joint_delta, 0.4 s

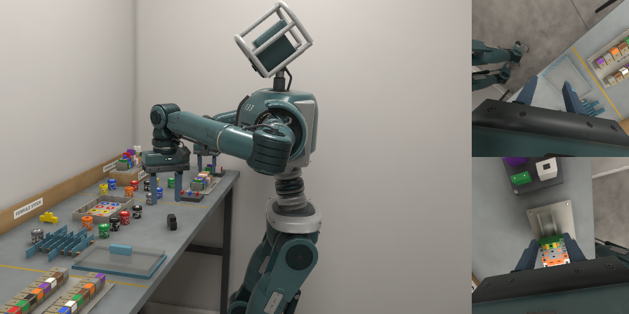R joints 103 102 -120 120 -106 80 -58, 283 -472 936, -2 -9 -100, -98 19 0, 50. L joints 127 87 -117 125 -82 98 -26, 327 370 1080, -1 0 -100, 90 43 -1, 50. Torso joints 459. Base. Camera 147 1502 1457, 1 -97 -23, -100 -2 4

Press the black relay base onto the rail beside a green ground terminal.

R493424530580538536718500 B500500500
